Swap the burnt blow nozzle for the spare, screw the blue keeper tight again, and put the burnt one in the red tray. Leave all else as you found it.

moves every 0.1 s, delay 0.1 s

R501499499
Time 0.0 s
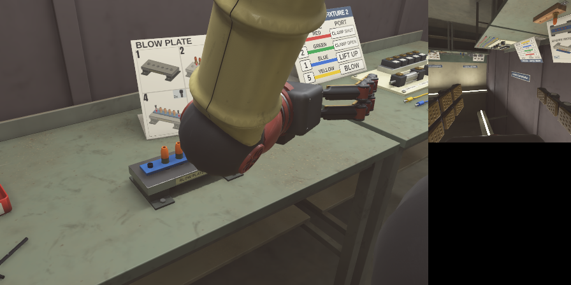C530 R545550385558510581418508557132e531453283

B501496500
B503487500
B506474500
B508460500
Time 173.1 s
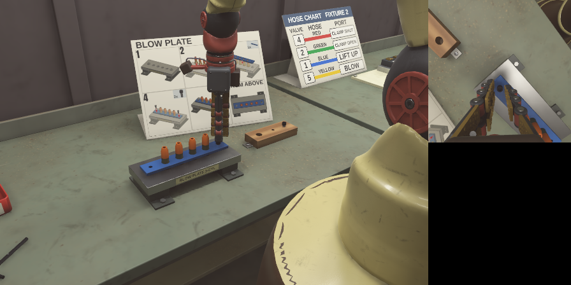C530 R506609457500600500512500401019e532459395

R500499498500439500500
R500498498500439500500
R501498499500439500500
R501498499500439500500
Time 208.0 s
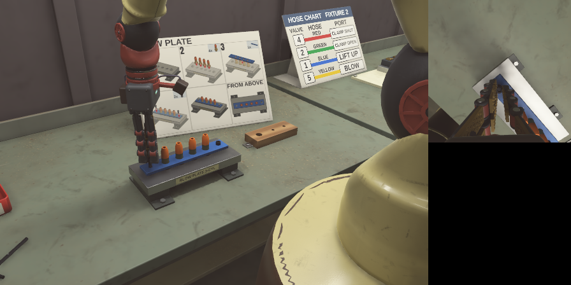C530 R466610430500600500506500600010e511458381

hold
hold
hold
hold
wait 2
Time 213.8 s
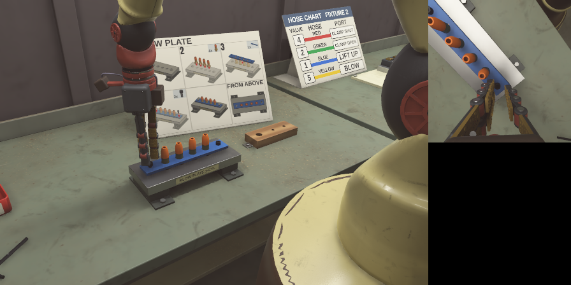C530 R465609429500600500513500401020e510458380

R501498500500439500500
R501498500500439500500
R501498500500439500500
R501499500500440499500
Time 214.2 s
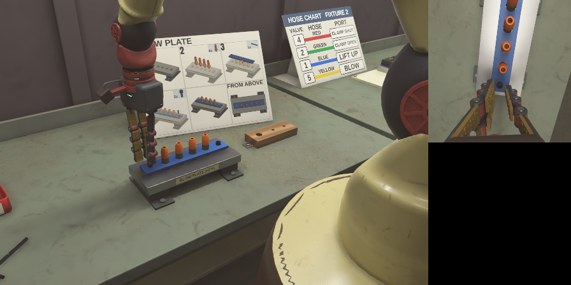C530 R465609429500600500583500445020e511458380

R501498500500440499500
R501498499500439500500
R501498500500439500500
R501499500500440500500
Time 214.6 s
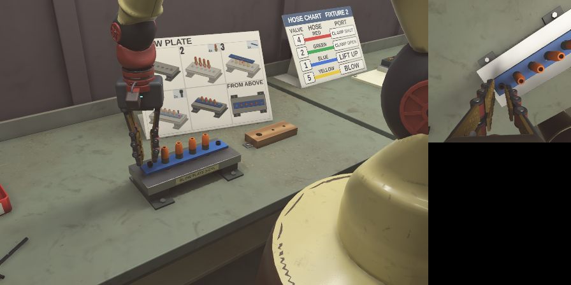C530 R465609429500600500596500527020e511458380

R501499500500440500500
R501499499500439500500
R501498499501439500500
R500498500501440500500
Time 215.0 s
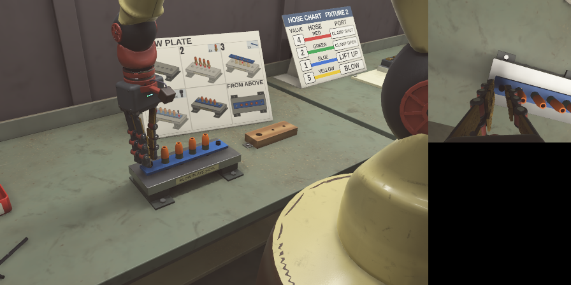C530 R465609429500600500543500590020e511458380

R500498500500440500500
R500499499500439499500
R501499499500439500500
R501499499500439500500
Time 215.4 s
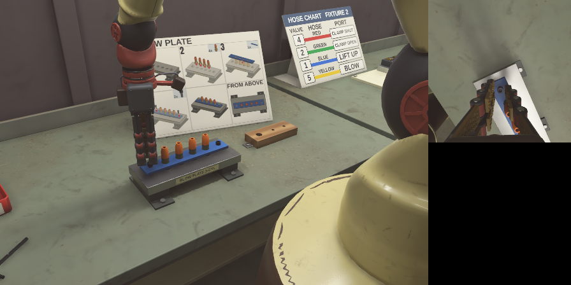C530 R464609429500600500460500592020e510458380

R501498499500440500500
R500498499501440500500
R500498499501440500500
R501499499500440500500
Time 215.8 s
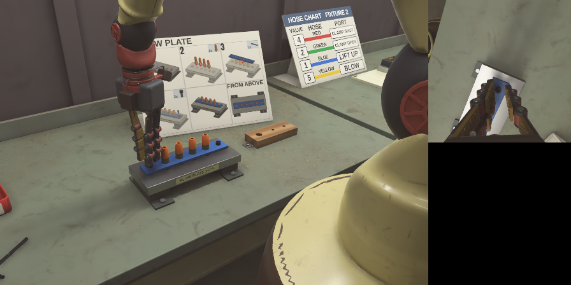C530 R464609429500600500405500531020e510458380

R503500501500445500500
R504502502500452500500
R504505501500461500500
R502507500500469500500
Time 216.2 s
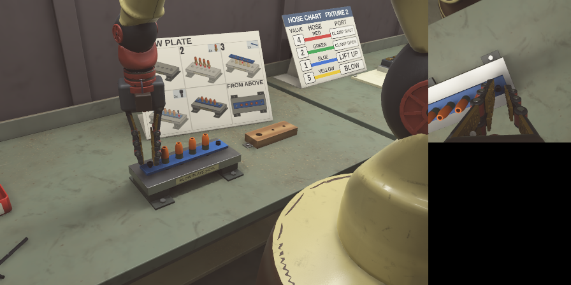C530 R465610429500600500407500463020e510459381

R501505499500482500500
R501501499
hold
hold
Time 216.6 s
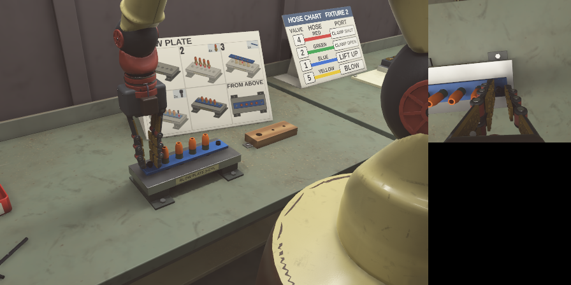C530 R465612429500600499414500449020e510460382

hold
R501499500500500500480
hold
hold
R501498499
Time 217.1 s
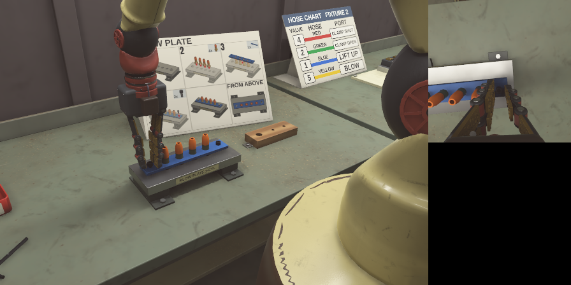C530 R465612430500600499414500449019e510460382

hold
hold
hold
hold
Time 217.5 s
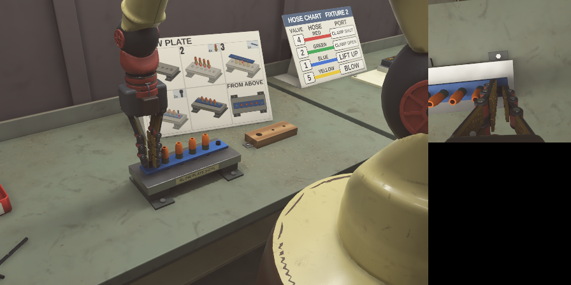C530 R465612430500600499414500449009e510460382

hold
hold
R500498499500504500500
R500498499500523500500
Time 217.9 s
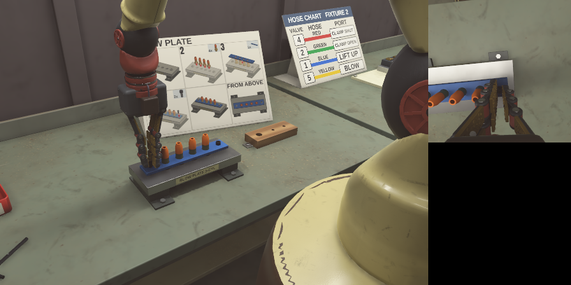C530 R465612430500600500414500449008e510460382

R500499499500545501500
R501499499500557501500
R501499499500559501500
R501499499500559500500
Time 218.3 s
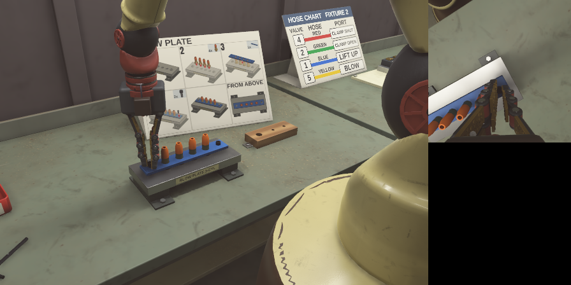C530 R465612430500600500400500508008e510460382

R501499499500560500500
R501499499500560500500
R501499499500559501500
R501499499500559501500
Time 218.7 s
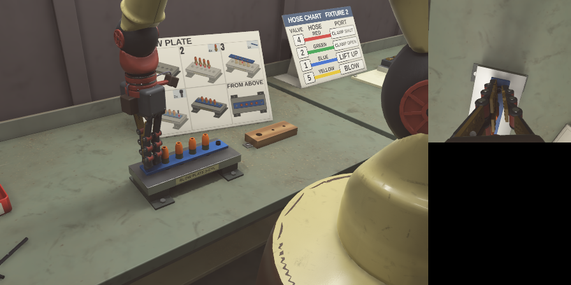C530 R465612430500600500439500580008e510460382

R501499499500560501500
R501499499500560500500
R501499498500559500500
R501499498500559501500
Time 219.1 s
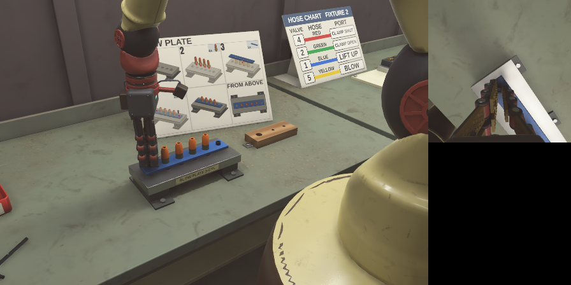C530 R466612430500600500519500598008e510460382

R501499498500559501500
R500499498500560501500
R500499498500560501500
R500499498500559501500
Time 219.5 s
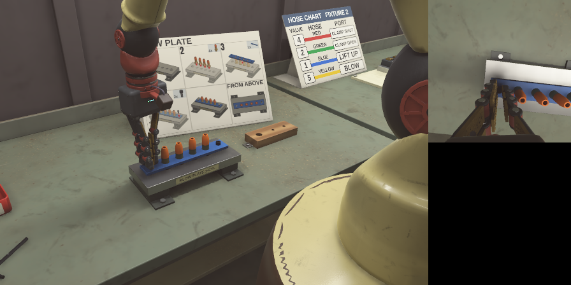C530 R466612430500600500586499552008e510460382

R500499498500559501500
R500499498500559501500
R500499499500559501500
R500499499500559501500
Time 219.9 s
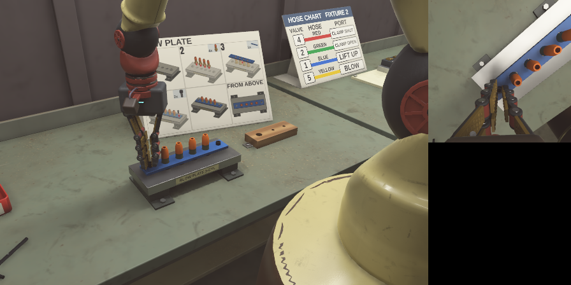C530 R466612430500600500596500472008e510460382

R500499499500560501500
R500499499500560501500
R500499499500559501500
R500499499500559501500
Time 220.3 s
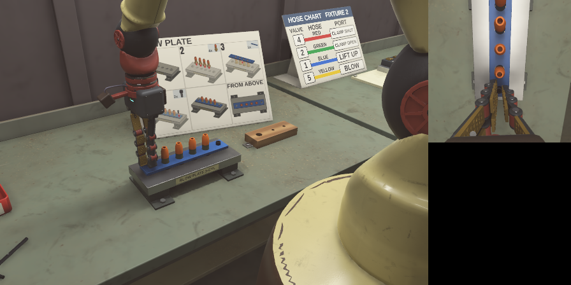C530 R466612429501600500543500410008e510460382

R500499499500559501500
R500499499500560501500
R500499499500556501500
R500499499500536500500
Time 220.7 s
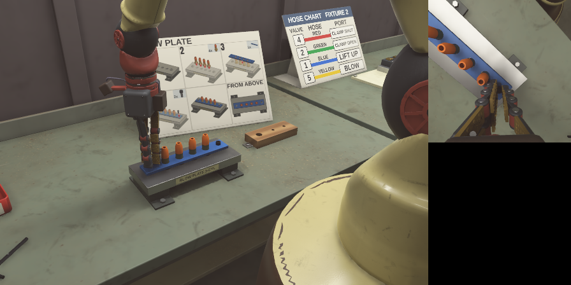C530 R466612429500600500462500408008e510460382

R500499499500515500500
hold
hold
R501499499500499500514
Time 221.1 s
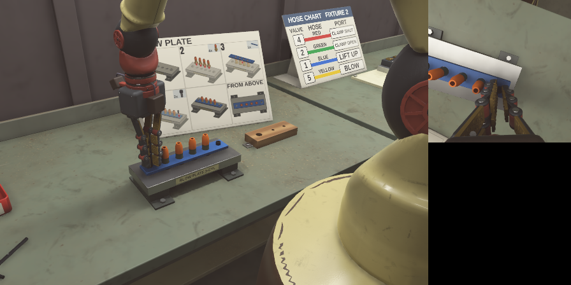C530 R465612429500600500442500418008e510460382

R501499499500499501511
hold
R500499499500500500500
hold
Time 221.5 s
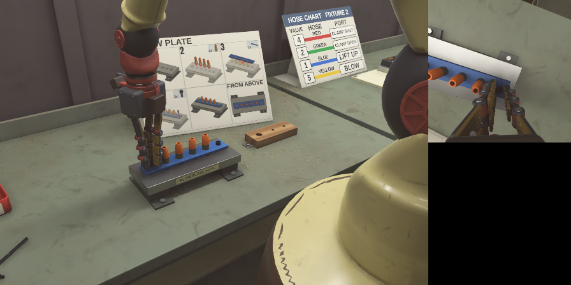C530 R465612429500600500443500418019e510460382

hold
R502497499500499500500
R502493499500494500500
R501490499500488500500
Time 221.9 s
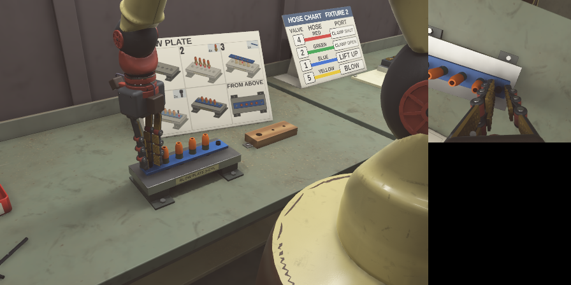C530 R465612429500600500445500416019e510460381

R499490498500485500500
R498494497500482500500
R498497498500467500500
R499498499500451500500
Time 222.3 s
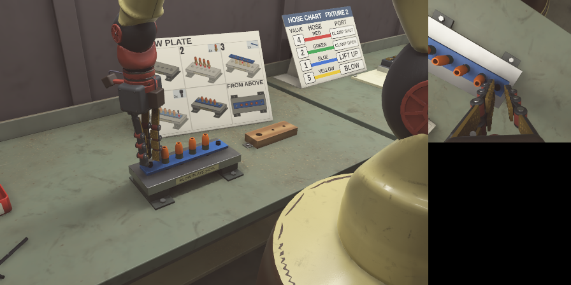C530 R465610429500600500473500404019e510459380

R500498500500441500500
R501498500500439500500
R502498500500439500500
R502498500500440500500
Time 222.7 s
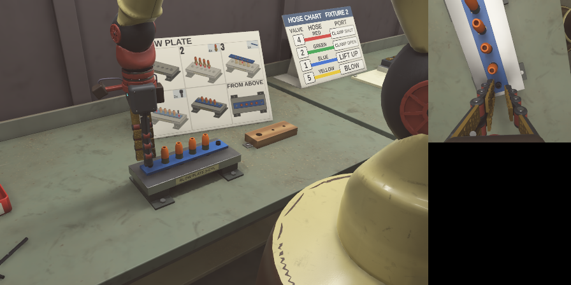C530 R465609429500600500553500415019e510458380

R501498500500440500500
R501499500500440500500
R501499500500439500500
R501498499500439500500
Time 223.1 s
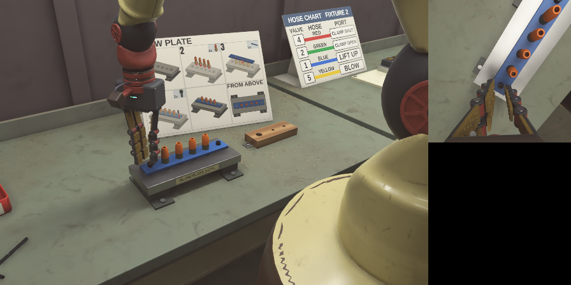C530 R465610429500600500599500484019e510459380

R501498499500439500500
R501498500500440500500
R501499500501440500500
R500498500501440500500
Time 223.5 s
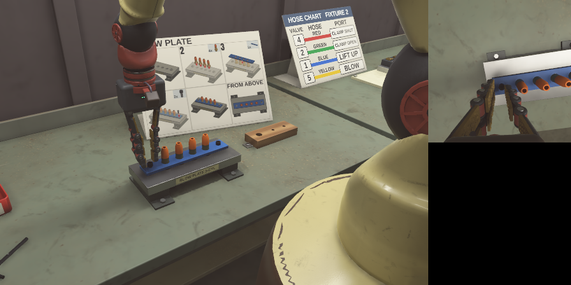C530 R465609429500600500577500564019e511458380

R500498499500439499500
R500498500500439499500
R500499500500439500500
R501499499500440500500
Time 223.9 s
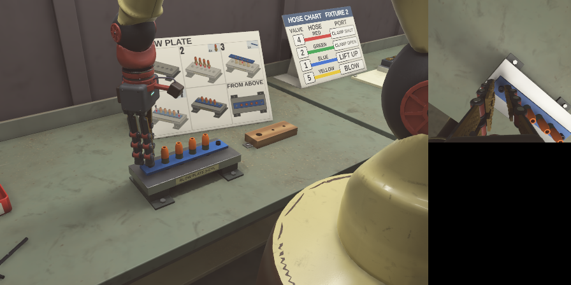C530 R464609429500600500502500600019e510459380

R501498499500440500500
R501498499501439500500
R500498500501439500500
R501499499500440500500
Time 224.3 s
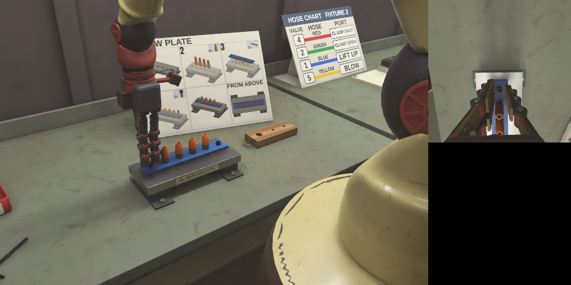C530 R464609429500600500426500567019e510458380

R501499499500440500500
R501499499500440500500
R502500500500445500500
R504501501500452500500
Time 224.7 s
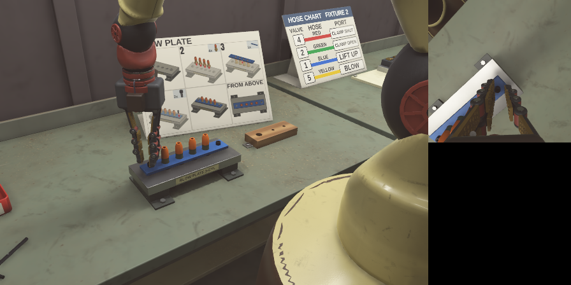C530 R464610429500600500400500491019e510459381

R504505501500461500500
R503507500501469500500
R501505500501482500500
R501501499
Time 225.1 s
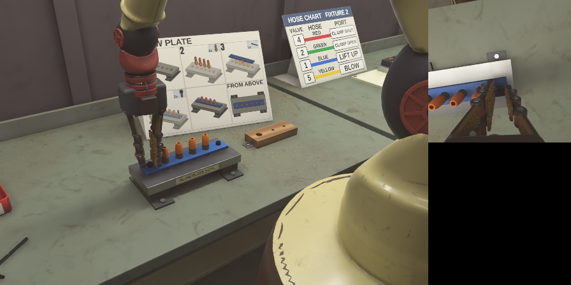C530 R465612430500600500414500449019e510460382

hold
hold
hold
R501499500500500500481
hold
